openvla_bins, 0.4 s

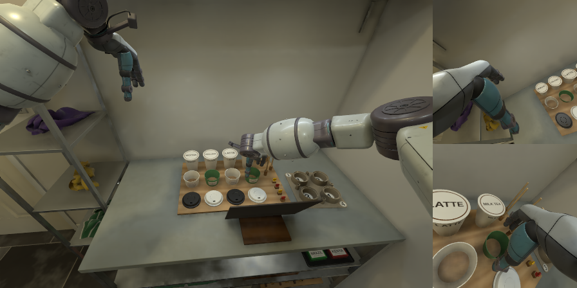R 204 132 925, 0 82 57, 68 -42 60, 103, tips 22 -3 153, 34 120 154, 9 121 154. L -277 -187 573, 0 81 58, 12 58 -81, 119, tips 22 14 152, 30 -130 154, 6 -130 154. Base. Camera 747, 0 -81 -58

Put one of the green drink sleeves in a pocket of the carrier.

128 129 129 128 128 128 222 128 128 128 128 128 128 128 128 128 128 128 128 128 128 128 255 128 128 128 128 128 128 128 128 128 128 128 128
